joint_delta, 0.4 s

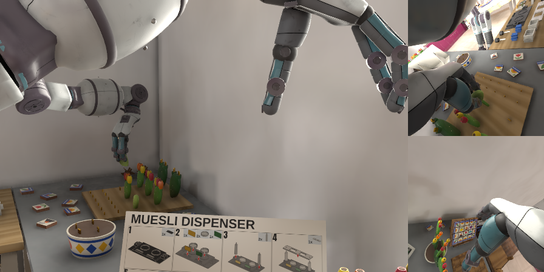R joints 71 69 -32 92 47 -91 42, 697 -652 559, 8 -6 -99, 80 -59 10, 119, tips 21 -14 152, 30 130 154, 6 130 155. L joints 68 42 -31 30 71 -115 -139, 669 623 176, 2 1 -100, 50 86 2, 8, tips 21 -44 153, 34 -72 154, 9 -73 154. Torso joints 558. Camera 363 -1115 629, 34 92 -21, 94 -35 1

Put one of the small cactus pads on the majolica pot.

R500501501501501500500500t500500500i500500500m500500500 L581556185607712493433492t501490497i499506498m500505498
